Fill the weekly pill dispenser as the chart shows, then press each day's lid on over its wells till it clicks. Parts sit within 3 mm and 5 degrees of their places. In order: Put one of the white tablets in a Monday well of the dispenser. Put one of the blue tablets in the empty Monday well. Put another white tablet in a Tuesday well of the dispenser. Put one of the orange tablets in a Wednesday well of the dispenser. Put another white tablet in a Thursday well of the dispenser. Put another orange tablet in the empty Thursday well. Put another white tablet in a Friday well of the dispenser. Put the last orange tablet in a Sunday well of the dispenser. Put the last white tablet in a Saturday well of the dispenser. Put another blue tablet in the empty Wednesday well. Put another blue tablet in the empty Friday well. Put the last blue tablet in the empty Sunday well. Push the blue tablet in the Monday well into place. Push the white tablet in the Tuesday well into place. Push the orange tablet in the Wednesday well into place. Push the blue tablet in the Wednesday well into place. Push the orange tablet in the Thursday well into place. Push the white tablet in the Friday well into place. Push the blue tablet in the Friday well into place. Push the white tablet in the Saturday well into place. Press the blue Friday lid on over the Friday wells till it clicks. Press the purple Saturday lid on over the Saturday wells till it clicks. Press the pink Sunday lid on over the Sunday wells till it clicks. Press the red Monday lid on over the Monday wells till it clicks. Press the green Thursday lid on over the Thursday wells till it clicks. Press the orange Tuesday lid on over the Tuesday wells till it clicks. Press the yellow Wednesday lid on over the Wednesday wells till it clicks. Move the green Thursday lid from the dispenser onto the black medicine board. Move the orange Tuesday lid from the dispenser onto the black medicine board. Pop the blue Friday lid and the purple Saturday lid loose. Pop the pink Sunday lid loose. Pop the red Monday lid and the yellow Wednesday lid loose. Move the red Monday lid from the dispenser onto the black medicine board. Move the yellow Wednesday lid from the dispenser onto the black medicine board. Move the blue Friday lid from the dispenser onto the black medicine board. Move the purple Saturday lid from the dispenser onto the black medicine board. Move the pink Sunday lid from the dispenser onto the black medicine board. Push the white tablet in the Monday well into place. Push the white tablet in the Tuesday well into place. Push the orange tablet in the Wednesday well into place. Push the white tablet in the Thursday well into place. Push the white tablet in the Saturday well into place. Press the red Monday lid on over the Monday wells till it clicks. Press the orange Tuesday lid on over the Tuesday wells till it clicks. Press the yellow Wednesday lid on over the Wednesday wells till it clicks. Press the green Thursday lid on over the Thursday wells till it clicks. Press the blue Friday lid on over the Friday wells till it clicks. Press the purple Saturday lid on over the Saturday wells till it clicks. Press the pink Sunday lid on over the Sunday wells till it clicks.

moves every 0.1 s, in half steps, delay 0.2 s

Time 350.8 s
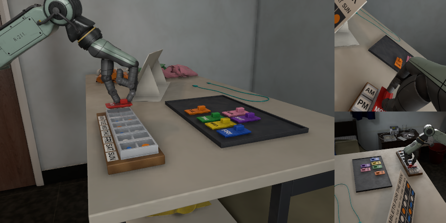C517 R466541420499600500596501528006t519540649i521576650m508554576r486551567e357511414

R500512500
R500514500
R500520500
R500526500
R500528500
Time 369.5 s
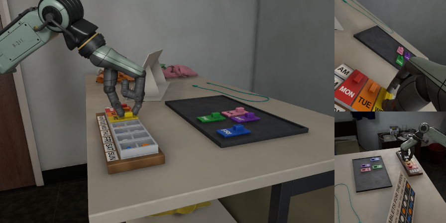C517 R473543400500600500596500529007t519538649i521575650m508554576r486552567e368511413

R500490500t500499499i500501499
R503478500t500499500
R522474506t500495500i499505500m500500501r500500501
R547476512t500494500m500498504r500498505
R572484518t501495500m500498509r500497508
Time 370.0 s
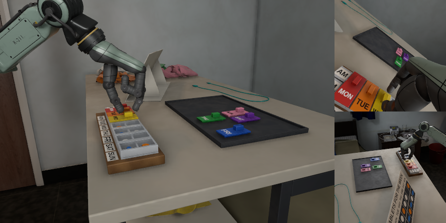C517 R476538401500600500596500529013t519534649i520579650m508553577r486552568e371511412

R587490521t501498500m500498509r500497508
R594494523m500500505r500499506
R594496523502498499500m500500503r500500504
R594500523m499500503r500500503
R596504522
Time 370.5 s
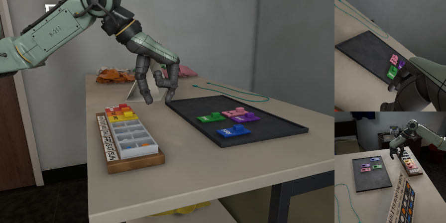C517 R501536406499600500595501530016t519531649i520582650m509551586r486548578e392509408

R597508523m500501502
R594510523
R584512521m500501501
R571514516500498497500
R553516512
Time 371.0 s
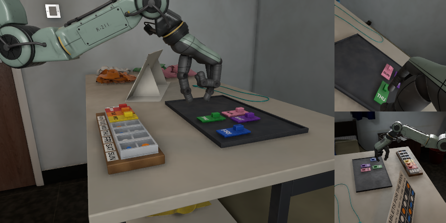C517 R526539412499600500595501530017t519531649i520582650m508552589r486548579e414501408

R535516509m500501501
R515510503
hold
hold
hold
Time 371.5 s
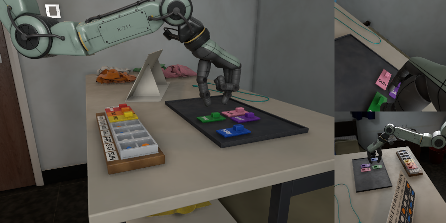C517 R532541414500600500595500531017t519531649i520582650m508553590r486548579e421497408

R500502500
R500512500
R500528500499500498500
R500534500
R500530500
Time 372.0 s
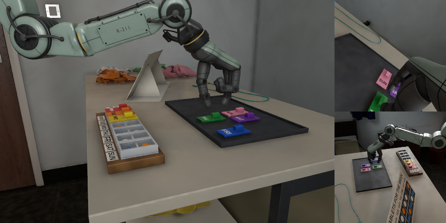C517 R532546414500600500595500531017t519531649i520582650m508553590r486548579e420498408

R500524500
R500516500
R500508500
hold
hold
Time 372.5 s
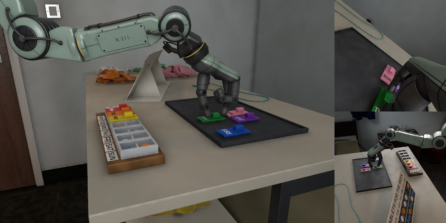C517 R532550414501600500595500531017t519531648i520582650m508553590r486548579e419498408

Rt500501500i500499500
Rt500504500i501495500
hold
Rt500504500i500495500
Rt500504500i500498500
Rt500504500i500501500
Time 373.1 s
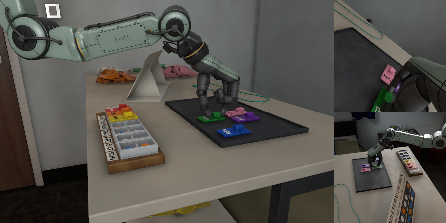C517 R532550414500600500595500531013t519534649i521578650m508553590r486548579e419498408

Rt500504500i500501500
Rt500505500
Rt500504500
Rt500504500
Rt500503499i500495499m500500499
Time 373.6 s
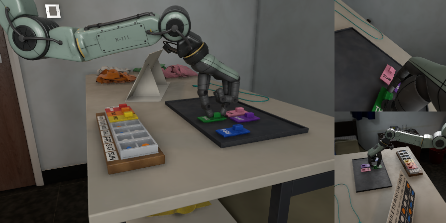C517 R532550414501600500595500531008t520539649i521579650m508553590r486548579e419498408

Rt501505498i501492498m500500497r500500498
R500504500m500499496r500500497
R500494500m500500496r500500496
R496480498m500500497r500501497
R485460494t500506499m500500497r500501497
R470450488t500507498i501493498m500500497
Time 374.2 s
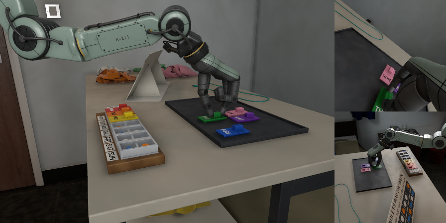C517 R532548414501600500595499531007t520539648i521576650m508553585r486549575e419498408

R446450476t500508498i501492498m500500497r500501498
R426454467t501509498i501491498m500500497r500501498
R412464462500498503500t501510497i501490497m500500497r500501497
R408476460t501511497i501489497
R405486460t501513497i502488497m500501498r500500498
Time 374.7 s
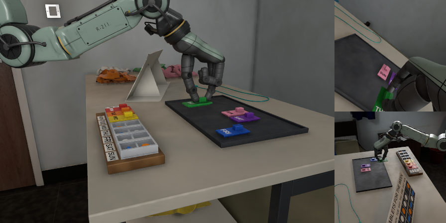C517 R514535406501600500595499531006t519540648i521576650m508553580r486550571e407504406

R404492458t501514496i502487496m500501498r500501498
R404498458
R407504458500498503500t502514496i502485496m500500498r500501498
R415510462
R424514468
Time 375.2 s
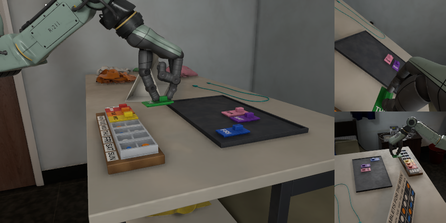C517 R488533395501600500595499532006t519540648i521576650m508554577r486552568e387510407

R443516476
R462516484
R481512492
hold
hold
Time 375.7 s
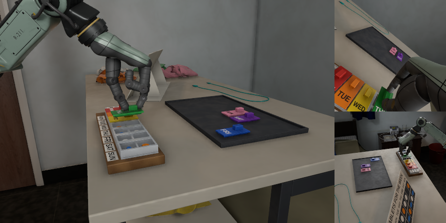C517 R476537390500600500595500532006t520540649i521575650m508554577r486552568e377511409

hold
R499514498501504502500
R499530498501508502500
R499528498
R498516501
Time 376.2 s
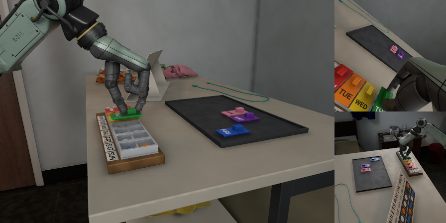C517 R476540390499600500596501529006t520540649i521575650m508554577r486552568e376511410

R500512500
R500512500
R500514500
R498520501
R498524501
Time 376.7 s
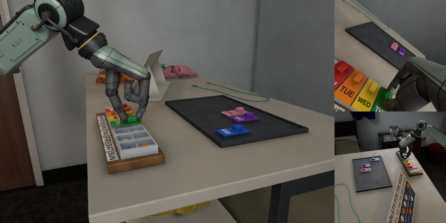C517 R476543390500600500596500529006t520539649i521575650m508554577r486552568e375511410

R500528500
hold
hold
R498518501
R498510501
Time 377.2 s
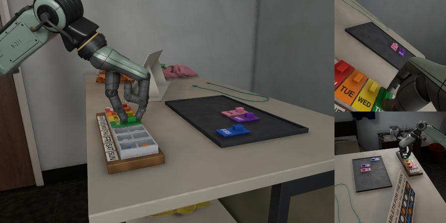C517 R476543390500600500596500529006t520539649i521575650m508554577r486552568e375511410

R498502501
R498496501
R500496500500500500500
hold
hold
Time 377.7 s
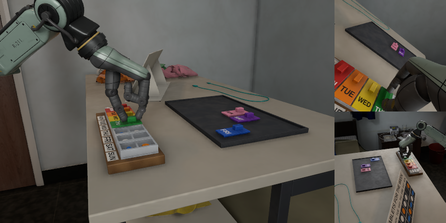C517 R476543390499600500596500529006t520539649i521575650m508554577r486552568e375511410

R500498500t501507498i501493498
R500500500t499500500i500499500
Rt500499500i500501500
R498498501
R500488500t500499500i500501500
R504478499i500501500
R526474500t500495500i499504500m500500501r500499501
R553476499t500494500i499505500m500500502r500498505
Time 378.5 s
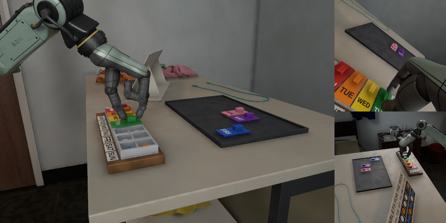C517 R477540390500600500596500529009t519537649i521577650m508554577r486552568e375511410

R577484498500498500500i499503500m500499509r500497508
R594490498500496500500t500497500i500501500m500499505r500498508
R602494497r500499506
R604496497499498498500m499500503r500500504
R602500497500496497500m499500503
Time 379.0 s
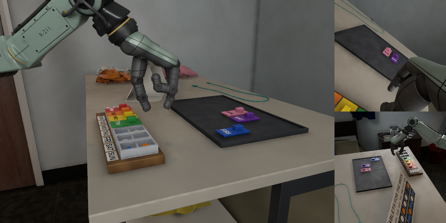C517 R501536389499600500595501531017t519531649i520582650m508553583r486548578e395507403

R602502497
R604506497499498498500m500500503
R603510499499498498500
R592514497500498497500m500500503
R579516497499498496500m500500502
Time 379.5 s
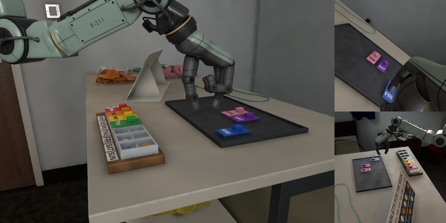C517 R526538388498600500594502533017t519531649i520582650m508552587r486548579e420497398

R560516499
R540516499
R519512498
R504504499
hold
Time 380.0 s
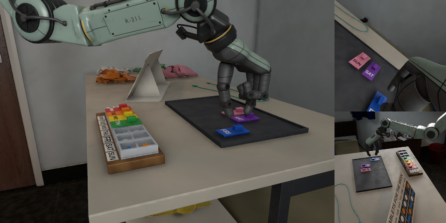C517 R541542388499600500594501534017t519531649i520582650m508552589r486548579e432488396

hold
R498518501500498500500
R500534503
R498536501
R498528501
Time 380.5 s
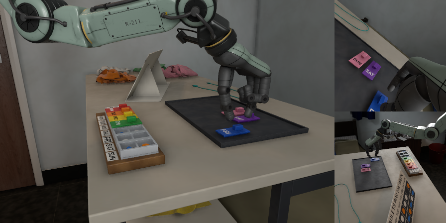C517 R541545388500600500594500535017t519531649i520582650m508552589r486548579e432488396

R498518501
R500510500
hold
hold
Rt500502500i500497500
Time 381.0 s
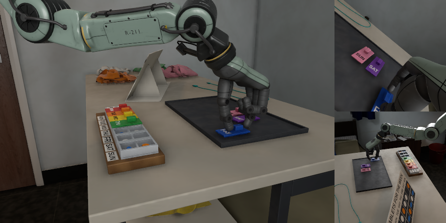C517 R541550388500600500594500535017t519531649i520582650m508552589r486548579e431488396

Rt500506500i500494500
Ri501494500
Rt500506500i501493500
Rt500505500i500499500
Rt500505500
Rt500505498i501492498
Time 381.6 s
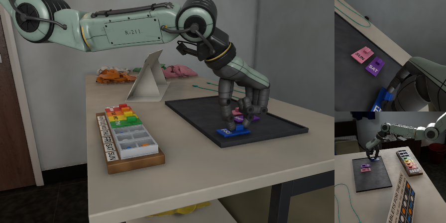C517 R541550388500600500594500535008t519537649i521577651m508552589r486548579e431488396

Rt501507498i502488497m500500497r500500497
R500502500t501508497i502487497m500500496r500500496
R500492500t501510497i502487496
R494480499t501511497m500500496r500500497
R478470497t501512497i501488497m500500496r500500497
R454468493t501513497m500500496r500501497
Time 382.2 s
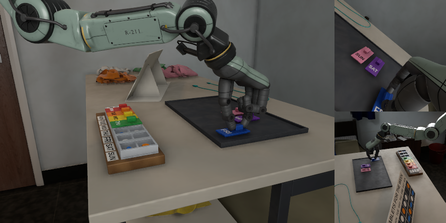C517 R540548388500600500594500535007t519537649i521573650m508552585r486549575e431489396

R431470490t502514496i502487496m500500496r500501497
R419472490500502500500t502515496i503485495m500500496r500501497
R409474490t502516495i503484495r500501497
R403478487i502485495m500501497r500501497
R402482488
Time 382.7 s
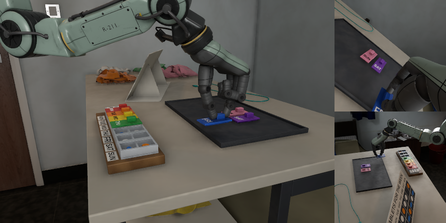C517 R522539386501600500594499534006t519538649i522573650m508552579r486550570e414500398

R402484488m500501498r500501498
R401486486
R402490488
R410498489
R421504490
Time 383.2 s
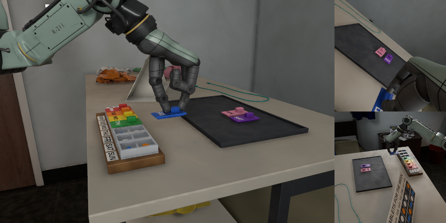C517 R497535383501600500594499534007t519538649i521573650m508554576r486551568e394508401

R440508491
R459512494
R480510498
R494502499
R500500500500502503500
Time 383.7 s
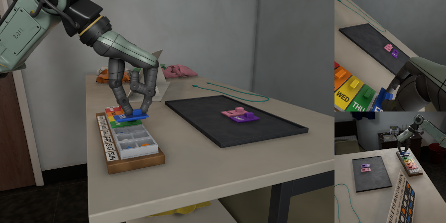C517 R480537381501600500594499534007t519538649i521573650m508554576r486551567e383510405

hold
hold
R500516500500504500500
R500530497502508499500
R502528499
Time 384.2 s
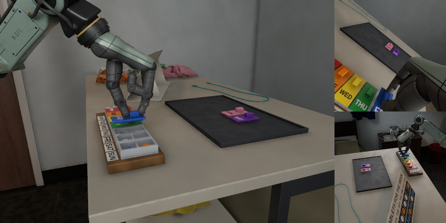C517 R480537380500600500594500533007t519538648i521573650m508554576r486551567e383510405

R502518499
R500512500
R500510500
R498514501
R498522501
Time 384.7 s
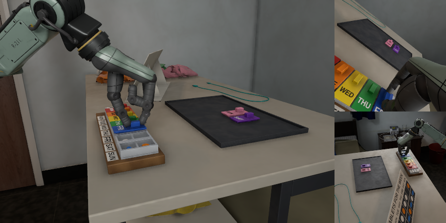C517 R480543380500600500595500530007t519538648i521573650m508554576r486551567e381510406

R500524500
R498528501
hold
hold
R498520501
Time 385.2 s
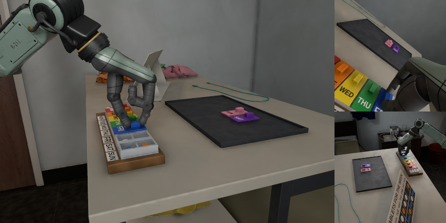C517 R480543380501600500595499530007t519537648i521572650m508554576r486551567e381510406

R498510501
R498502501
R498496501
hold
R498496501
hold
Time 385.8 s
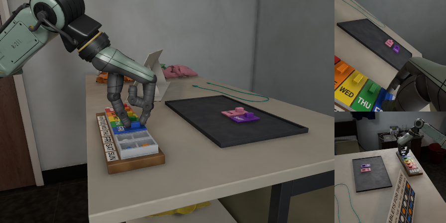C517 R480543380500600500595500530007t519537648i521573650m508554576r486551567e381511406

hold
R500498500t502512497i502488496
Rt501504499i501496499
R500500500t500499500i500501500
R500498500
R498488501i500501500
R504478502t500499500i500501500
R526474510t500497500i499503500
R552474521t500494500i499507500m500501504r500498505
R576480532t500496500m500500506r500499506
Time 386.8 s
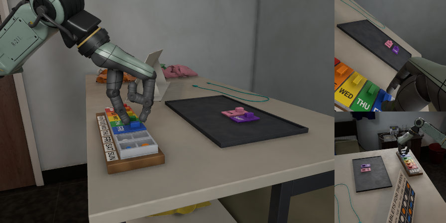C517 R481540381500600500595500530010t519535649i521575650m508554576r486551567e383510405

R592484540500498500500m500499509r500499506
R599490542m500499505r500499507
R602494543m500501504
R602498543m500500503r500499505
R602500543500498497500
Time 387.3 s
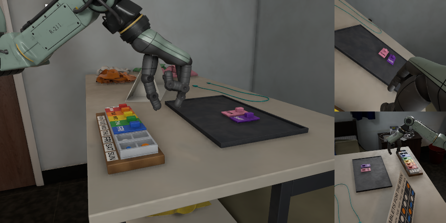C517 R507535391499600500595501531018t519531649i520582650m508553585r486549577e403505402

R600504544t501500500m500500502
R600506544499498498500m500500502
R598508541
R596510539
R588514535500498497500m500500501
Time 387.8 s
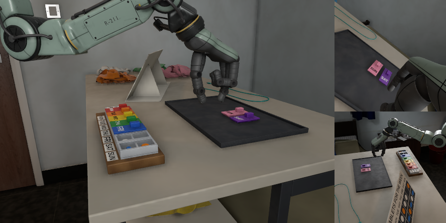C517 R532536402499600500595501532018t519531649i520582650m508553588r486548580e425494403

R577518531
R560518525
R543518520
R525514509
R508506501
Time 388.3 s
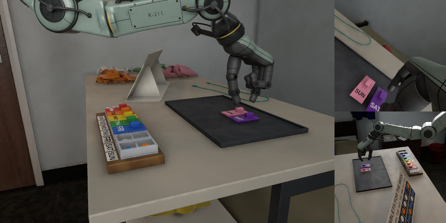C517 R553540411498600500594501534018t520531649i520582650m508553589r486548580e442480405

hold
hold
hold
hold
R500502500
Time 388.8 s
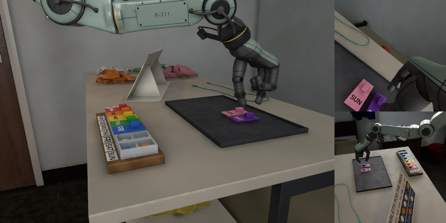C517 R555542411500600500594500533018t520531649i520582650m508553589r486548580e443479405

R502502499
hold
R500500500
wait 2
R498512501
R498526504
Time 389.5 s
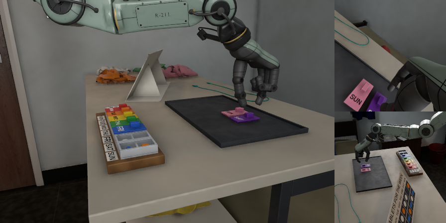C517 R555542411500600500594500533018t520531649i520582650m508553589r486548580e443479405

R498532504
R498530501499500498500
R500522500
R500512500
R500504500
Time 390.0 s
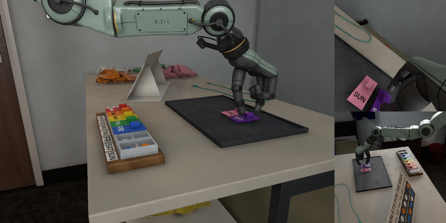C517 R555549412500600499594500533018t520531649i520582650m508553589r486548580e443479406

hold
R500502500
hold
Ri500498499
Rt500504500i501495500
Ri500495500
Rt500504500i500496500
Rt500504500i500499500
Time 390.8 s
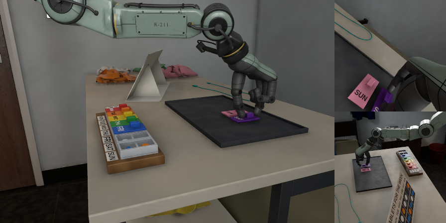C517 R555550412500600499594500533014t520533649i521578650m508553589r486548580e444479406

Rt500504500
hold
Rt500504500
Rt500504500
Rt500505500
Rt500504499i501494499r500500499
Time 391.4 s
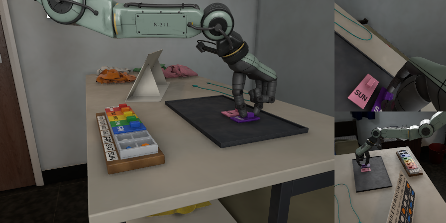C517 R555550412500600499594500533009t520537649i521578650m508553589r486548580e444479406

Rt500506498i501490498m500500497r500500497
Rt500505498i501492498m500499496r500500496
R498496501
R497484500t501507498i501493498m500500496r500501497
R485472491t501509498i501492498r500501497
